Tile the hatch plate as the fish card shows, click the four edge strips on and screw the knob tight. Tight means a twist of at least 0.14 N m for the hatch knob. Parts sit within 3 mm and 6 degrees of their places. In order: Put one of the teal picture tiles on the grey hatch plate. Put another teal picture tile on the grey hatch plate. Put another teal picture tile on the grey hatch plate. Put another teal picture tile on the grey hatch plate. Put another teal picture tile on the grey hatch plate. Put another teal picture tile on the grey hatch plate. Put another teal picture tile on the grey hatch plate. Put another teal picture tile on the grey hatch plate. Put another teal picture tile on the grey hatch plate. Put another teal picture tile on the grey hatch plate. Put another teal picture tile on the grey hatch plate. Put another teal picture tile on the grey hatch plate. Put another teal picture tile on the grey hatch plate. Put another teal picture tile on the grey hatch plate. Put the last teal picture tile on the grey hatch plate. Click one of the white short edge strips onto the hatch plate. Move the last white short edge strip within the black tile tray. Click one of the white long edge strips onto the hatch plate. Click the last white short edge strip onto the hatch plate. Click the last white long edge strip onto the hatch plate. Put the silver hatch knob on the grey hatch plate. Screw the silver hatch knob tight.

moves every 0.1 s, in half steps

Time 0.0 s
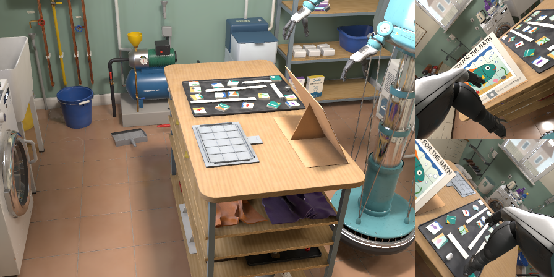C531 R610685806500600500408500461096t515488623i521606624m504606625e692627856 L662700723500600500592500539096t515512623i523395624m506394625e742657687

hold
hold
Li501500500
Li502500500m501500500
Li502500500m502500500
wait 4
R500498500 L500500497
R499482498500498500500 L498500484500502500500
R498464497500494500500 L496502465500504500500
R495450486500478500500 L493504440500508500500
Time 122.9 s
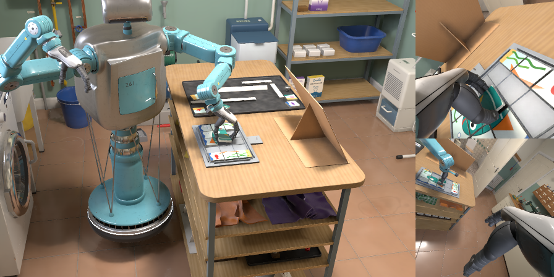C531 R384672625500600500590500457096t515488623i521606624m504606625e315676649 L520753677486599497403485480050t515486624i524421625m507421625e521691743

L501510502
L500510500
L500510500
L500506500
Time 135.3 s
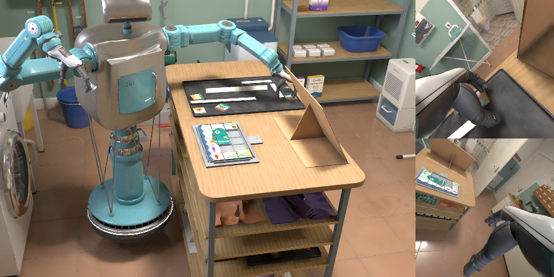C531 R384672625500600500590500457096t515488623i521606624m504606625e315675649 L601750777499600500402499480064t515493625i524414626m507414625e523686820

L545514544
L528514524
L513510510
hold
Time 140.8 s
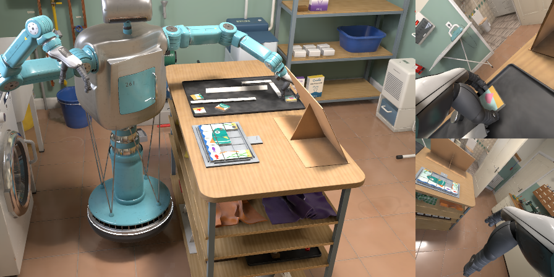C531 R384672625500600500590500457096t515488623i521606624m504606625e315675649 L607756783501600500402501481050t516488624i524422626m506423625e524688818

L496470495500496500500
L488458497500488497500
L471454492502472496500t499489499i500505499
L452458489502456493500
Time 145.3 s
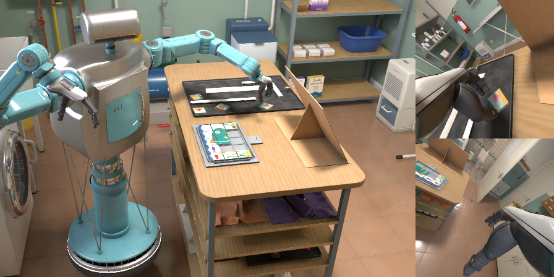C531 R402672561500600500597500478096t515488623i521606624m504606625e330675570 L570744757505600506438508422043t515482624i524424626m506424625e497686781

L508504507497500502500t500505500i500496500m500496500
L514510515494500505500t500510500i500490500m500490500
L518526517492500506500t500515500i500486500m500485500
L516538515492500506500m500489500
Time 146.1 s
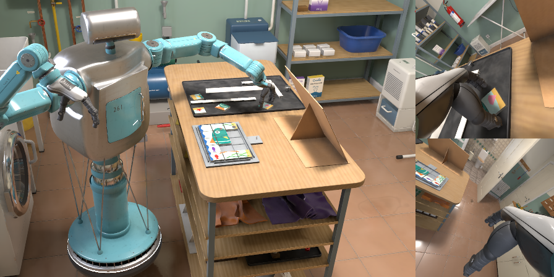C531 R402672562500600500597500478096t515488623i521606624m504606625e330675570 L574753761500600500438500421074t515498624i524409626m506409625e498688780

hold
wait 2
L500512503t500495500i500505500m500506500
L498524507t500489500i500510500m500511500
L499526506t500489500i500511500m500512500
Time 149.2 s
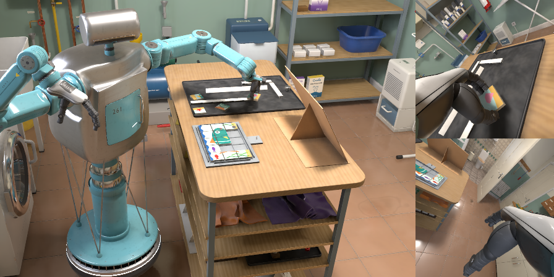C531 R404672555500600500598500479096t515488623i521606624m504606625e331675564 L558745761503600507466508406050t515487624i524422625m507422625e492686781

B523468513
B527462516
B531457518
B534453519
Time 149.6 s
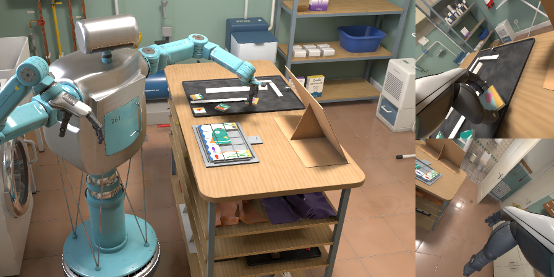C531 R411672535500600500599500484096t515488623i521606624m504606625e338675542 L555745748502600507471508405050t515487624i524422625m507422625e488686766

B537450520
B539447522
B540445523
B540445523
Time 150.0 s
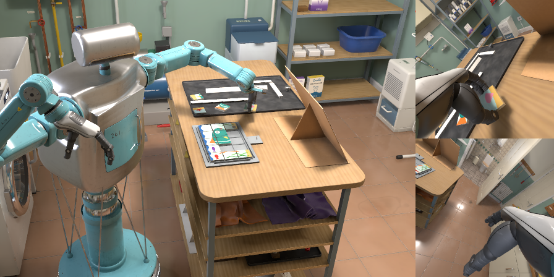C531 R423672507500600500600500491096t515488623i521606624m504606625e349675510 L552745730502600507477508403050t515487624i524422625m507422625e484686744

B540445523
B539446522
B538448521
B536452520
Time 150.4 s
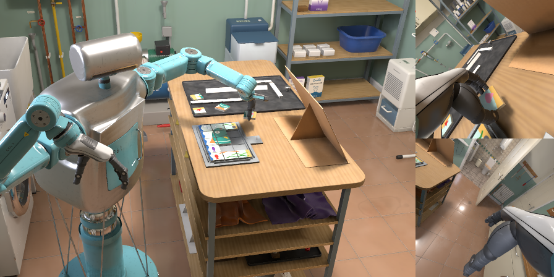C531 R436672481500600500600500498096t515488623i521606624m504606625e362675479 L550744712501600508484508402050t515487624i524422625m507422625e482686721

B532456519
B528460517
B524466514
B520472511
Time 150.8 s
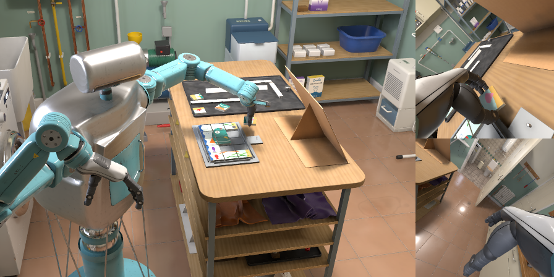C531 R447672463500600500600500502096t515488623i521606624m504606625e374675456 L549744699501600508489508401050t515487624i524422625m507422625e480686704

B515479509
B510486506
B505493503
hold
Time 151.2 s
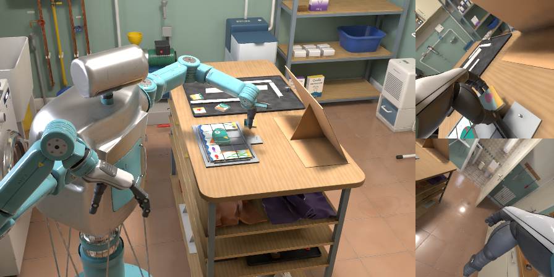C531 R450672458500600500600500504096t515488623i521606624m504606625e378675447 L549744695501600508490508401050t515487624i524422625m507422625e480686697

hold
hold
hold
L486500498503492500500
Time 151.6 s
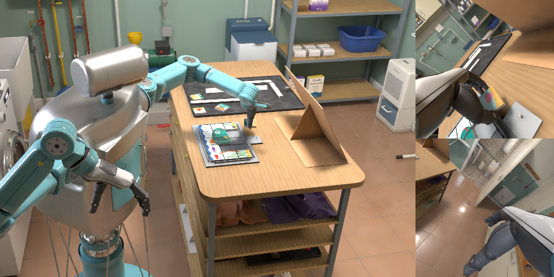C531 R450672458500600500600500504096t515488623i521606624m504606625e378675447 L548745696501600508491508401050t515487624i524422625m507422625e480686697

L469502498504484499500
L449506496506476501500
L436512491507470500500
L436520491508468501500
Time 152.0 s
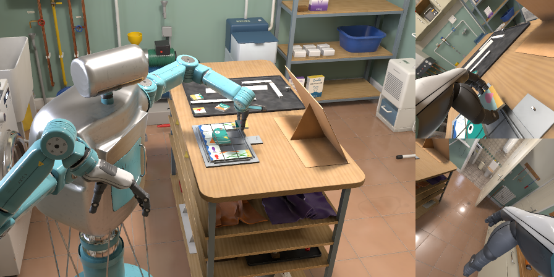C531 R450672458500600500600500504096t515488623i521606624m504606625e378675447 L537746695500599512509512401050t515487624i524422625m507422625e478686698

L446528491507474502500
L465528494504482502500
L482524496
L494514499
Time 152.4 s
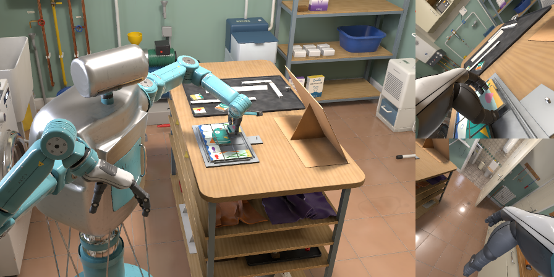C531 R450672458500600500600500504096t515488623i521606624m504606625e378675447 L531752694497599515519515403050t515487624i524422625m507422625e478687698

hold
hold
hold
L500508500500498500500
L500514500
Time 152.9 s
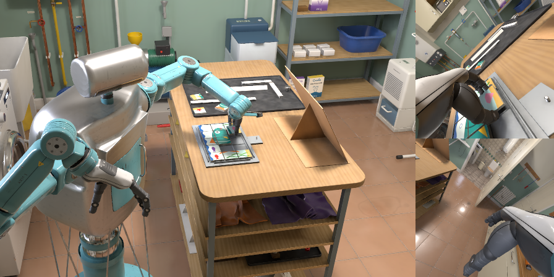C531 R450672458500600500600500504096t515488623i521606624m504606625e378675447 L531753694497599515520515403050t515487624i524422625m507422625e479687698

L499516498
L500512500
L500508500
hold
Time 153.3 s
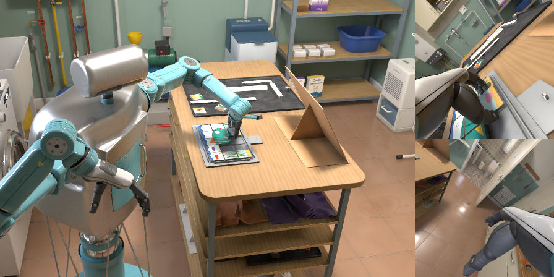C531 R450672458500600500600500504096t515488623i521606624m504606625e378675447 L531755694497599515520515403050t515487624i524422625m507422625e479688698

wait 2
L500500500t500495500i500503500m500503500
L500502500t501500500i500501500m500501500
Lt500501500i500499500m500499500
Lt500502500i500498500m500498500
L502500499t500502500i500498500m500498500
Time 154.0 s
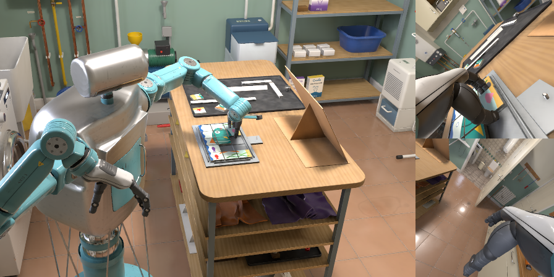C531 R450672458500600500600500504096t515488623i521606624m504606625e378675447 L531755694497599515520515403053t515488624i524420625m507420625e479688698

L502494499t500504500i500497500m500497500
L500486500t500508500i500493500m500493500
L498478504t500505500m500494500
L490474523498498501500t500502500
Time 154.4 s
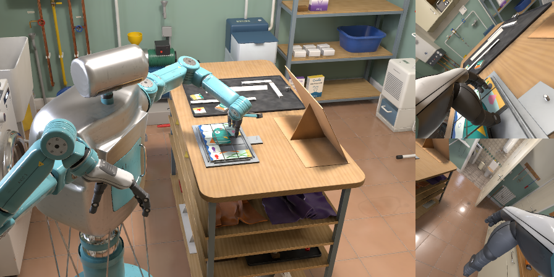C531 R450672458500600500600500504096t515488623i521606624m504606625e378675447 L531754694497599515520515403063t515493624i524415626m507415625e479687698

L478474547497496500500
L463480578496494498500
L451484602496494498500
L444488615494492499500
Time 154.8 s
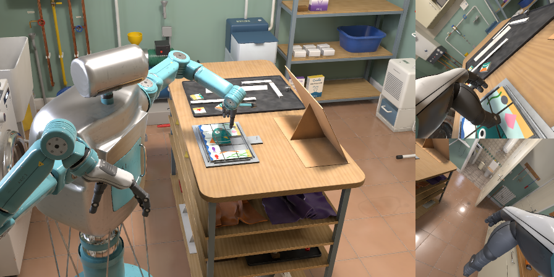C531 R450672458500600500600500504096t515488623i521606624m504606625e378675447 L524749708497599512524512404066t515494624i524413625m507413625e467682703

L443492618494492499500e417480523
L442494619496492498500e426484515
L442498619496492498500
L442498619496492498500
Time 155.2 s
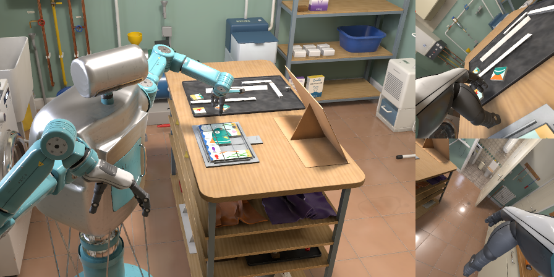C531 R450672458500600500600500504096t515488623i521606624m504606625e378675447 L512747733497600508529508405066t515494624i524413625m507413625e451678707

L445500619496492498500
L445502619496492498500
L445506619496492498500
L445508619495490496500
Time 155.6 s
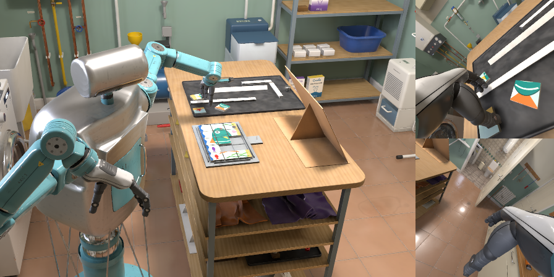C531 R450672458500600500600500504096t515488623i521606624m504606625e378675447 L500748758498600504535504406066t515494624i524413625m507413625e445676707

L447510615495492496500e512520503
L455514599496494498500e523524500
L463518580499494498500e532526499
L478518554
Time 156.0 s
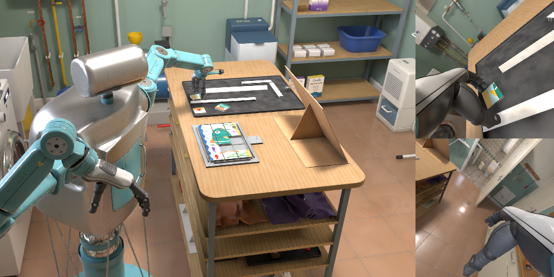C531 R450672458500600500600500504096t515488623i521606624m504606625e378675447 L490751779500600500540500408066t515494624i524413625m507413625e449680707

L488516531500498500500
L497512512
L501506504
hold
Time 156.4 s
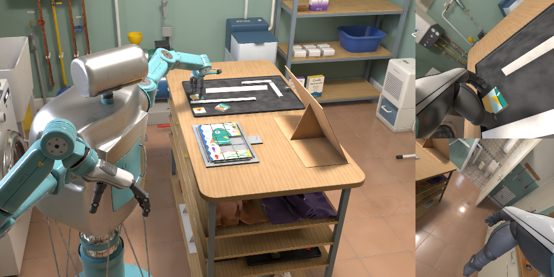C531 R450672458500600500600500504096t515488623i521606624m504606625e378675447 L488753783500600499541500409066t515494624i524413625m507413625e453683707

hold
hold
L501512504502500499500t500493500i500505500m500506500
L500524507t500488500i500511500m500511500
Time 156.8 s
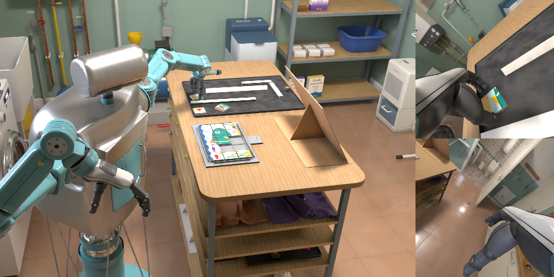C531 R450672458500600500600500504096t515488623i521606624m504606625e378675447 L488755784500600500541500409059t515490624i524416625m507416625e454683707

L501526504503500500500t500496500i500501500m500501500
L501520502t500492500i499503500m500503500
L500512500
Lt501492499
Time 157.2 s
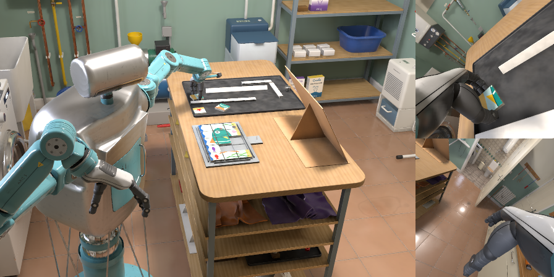C531 R450672458500600500600500504096t515488623i521606624m504606625e378675447 L489758784500600501541501409052t515486624i523419626m507419625e456685706

Lt501490499i500504499m499504499
L498504501t501489499i500505500m499505499
L498500501t501488499m500505499
L498494501i500505500m500505499
L498484501
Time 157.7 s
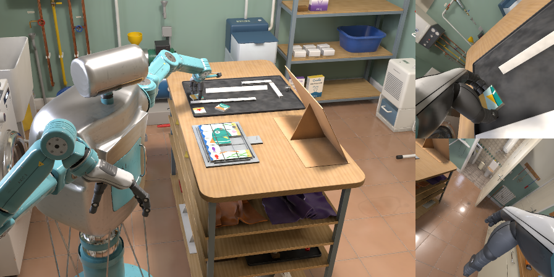C531 R450672458500600500600500504096t515488623i521606624m504606625e378675447 L489757784500600501541501409050t515485624i524420626m506420625e455684706

L502476499500502500500
L518474491499514498500
L540474483497530500500
L563476470497548500500
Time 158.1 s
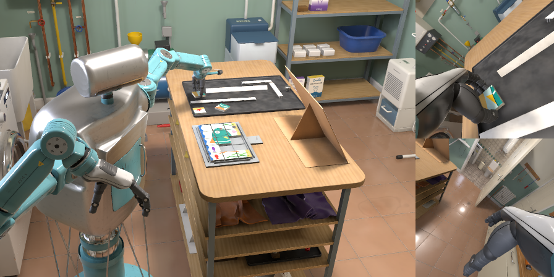C531 R450672458500600500600500504096t515488623i521606624m504606625e378675447 L492752782500600500531500405050t515485624i524420626m506420625e452682707

L578482461497560500500
L586488451497566500500
L587490442497568500500
L584492432497570500500
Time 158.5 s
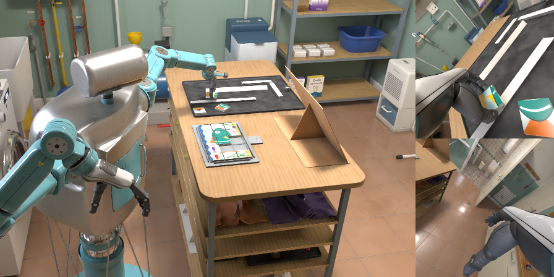C531 R450672458500600500600500504096t515488623i521606624m504606625e378675447 L509749772499600498486498401050t515485624i524420626m506420625e449680707

L581492424496570501500
L574494419496568501500e493508500
L571496414496568501500
L564496412496570501500
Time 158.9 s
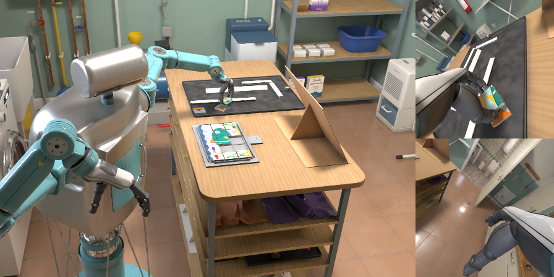C531 R450672458500600500600500504096t515488623i521606624m504606625e378675447 L525748756497600497440496420050t515485624i524420626m506420625e448681707

L557496407497570502500
L549498403497570502500
L543498400497570502500
L534500402497568502500
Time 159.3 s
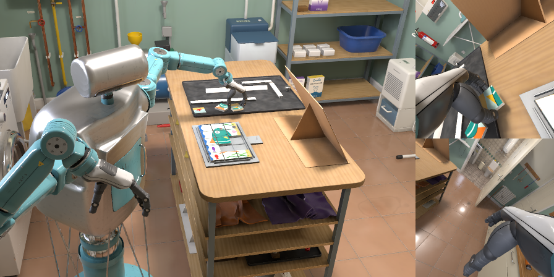C531 R450672458500600500600500504096t515488623i521606624m504606625e378675447 L536747736494600498409493460050t515485624i524420626m506420625e449681707

L528500401498568504500t499489498
L521500402498570504500
L515500404500570503500
L506502408500570503500e516512498
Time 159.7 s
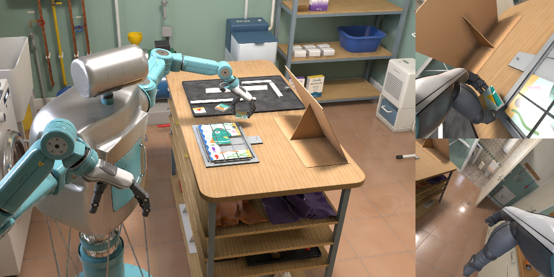C531 R450672458500600500600500504096t515488623i521606624m504606625e378675447 L541747716491600501401491508050t514485624i524420626m506420625e452683707

L500504410500570503500e519516498
L495502414501570504500t501489499m500506499
L491502419501570504500
L486504425501570504500
